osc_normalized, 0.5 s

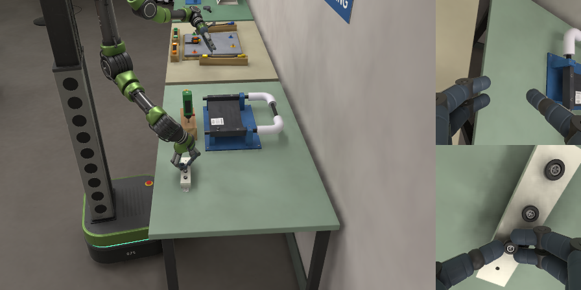R 313 -485 28, 2 0 -100, -94 -34 -2, 7, tips 0 -13 128, 12 11 130, -12 12 130. L 610 325 209, 38 -49 -79, -15 -87 47, 41, tips 0 30 145, 12 -29 146, -12 -29 146. Base. Camera 151 -1790 1049, 18 80 -57, 97 -23 -1

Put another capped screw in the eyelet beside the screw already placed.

[0.012, 0.004, 0.316, 0.000, 0.000, 0.000, 0.92, 0.000, 0.000, 0.000, 0.000, 0.000, 0.000, 0.000, 0.000, 0.000, 0.001, -0.002, 0.000, 0.000, 0.000, 0.000, 0.34, 0.000, 0.000, 0.000, 0.000, 0.000, 0.000, 0.000, 0.000, 0.000, 0.000, 0.000, 0.000]
